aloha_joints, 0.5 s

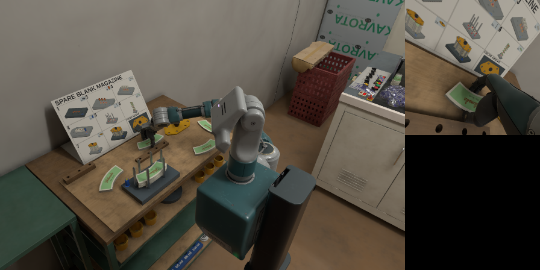R joints 89 47 -99 93 53 -65 72, 648 -200 24, 0 -1 -100, 97 -25 0, 46, tips 15 15 124, 24 75 125, 6 78 125, -9 40 59, -21 40 53. Torso joints 634. Base. Camera -206 537 936, 47 -64 -61, -78 -62 5
[1.547, 0.813, -1.725, 1.617, 0.922, -1.134, 1.249, 0.48, 0.015, 0.015, 0.124, 0.024, 0.075, 0.125, 0.006, 0.078, 0.125, -0.009, 0.040, 0.059, -0.021, 0.040, 0.053, 0.634, 0.000, 0.000, 0.000]

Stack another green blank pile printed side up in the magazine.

[1.584, 0.822, -1.701, 1.647, 0.957, -1.185, 1.232, 0.33, 0.016, 0.028, 0.122, 0.023, 0.069, 0.125, 0.006, 0.072, 0.124, -0.010, 0.042, 0.057, -0.021, 0.041, 0.052, 0.634, 0.000, 0.000, 0.000]
